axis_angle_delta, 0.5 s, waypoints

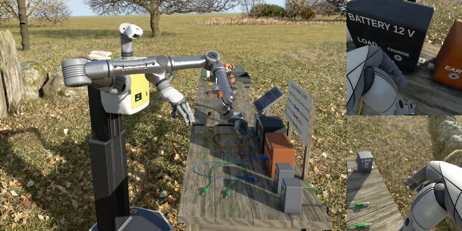R 502 -342 375, 13 21 -97, 84 -54 0, 104, tips 9 -10 133, 25 112 135, 7 113 135, -11 113 131. L 674 224 105, 35 -48 -80, -62 -76 19, 17, tips 15 -28 134, 16 -74 135, 7 -47 80, -11 -43 72. Base. Camera 974 -1635 812, -36 89 -29, 93 37 -2

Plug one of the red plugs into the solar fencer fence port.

right position: 0.0 0.0 0.0; rotation: -0.96 -0.09 -0.26 0.1
left position: -3.1 4.7 -0.2; rotation: 0.24 -0.29 -0.93 22.2; thumb: 0.0 0.1 0.0; index: 0.0 0.0 0.0; middle: 0.0 0.0 0.0; ring: 0.0 0.0 0.0
base: 0.0 0.0 0.0
